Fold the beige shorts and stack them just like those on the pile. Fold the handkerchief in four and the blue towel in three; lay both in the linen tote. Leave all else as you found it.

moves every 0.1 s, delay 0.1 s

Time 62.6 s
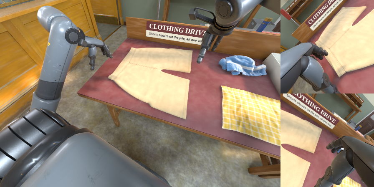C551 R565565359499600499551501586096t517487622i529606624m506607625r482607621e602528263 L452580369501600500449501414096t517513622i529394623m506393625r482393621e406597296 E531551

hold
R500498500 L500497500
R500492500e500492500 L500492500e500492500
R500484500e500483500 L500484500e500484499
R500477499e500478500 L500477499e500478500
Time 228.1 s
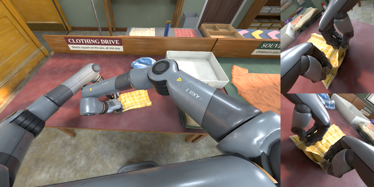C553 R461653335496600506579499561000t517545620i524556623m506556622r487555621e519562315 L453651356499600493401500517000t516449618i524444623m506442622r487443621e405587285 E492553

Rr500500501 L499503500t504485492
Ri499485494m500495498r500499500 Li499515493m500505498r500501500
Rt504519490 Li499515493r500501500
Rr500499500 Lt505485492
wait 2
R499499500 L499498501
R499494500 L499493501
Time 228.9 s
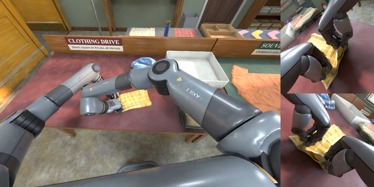C553 R461652335496600506579499561000t517547620i524556623m506555622r487553621e519562315 L453651356499600493401500517000t515449618i524445623m506442622r487446621e405587285 E492553

R500489500 L499489501
R500486500m500495498 L500487500m500505498
R500487499 L501487499
R501489499 L501489499t501509506i500502501m500501502r500504500
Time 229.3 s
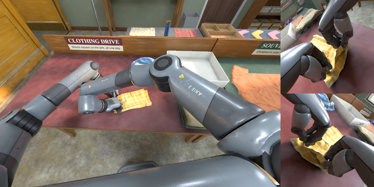C553 R461648334496600506579500561000t516547619i524556623m506555622r487553621e520559316 L453646356499600493401500516000t516449618i524445623m506443623r487446621e403585284 E492553

L500494500r500503500
R500498501 Li500504500m500503501
Li500505499m500505500
Lm500505500
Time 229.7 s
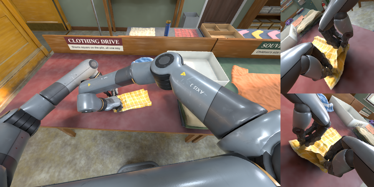C553 R461646334496600506579500561000t516547620i524556623m506555622r487553621e520557316 L453644356499600493401500516000t516457624i524446625m506445625r487449621e403585284 E492553

Lt501495499i500503499m500500499
Lt501496498i500503499m500499499
hold
Lt501496499i500504499m500501500
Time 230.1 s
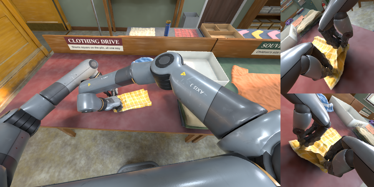C553 R461646334496600506579500561000t516547620i524556623m506555622r487553621e520557316 L453644356499600493401500516000t516457623i524447625m506445624r487449621e403585284 E492553

R500499500 L500499500t501497499i500503499m500501500r500499500
R500498500 L499497500t501506501i501494501m500493501r499491502
R499496500 L498496501t501520501i502482501m500482501r498479502
R499495500 L498495501t501525501i502474500m500479500r498477500
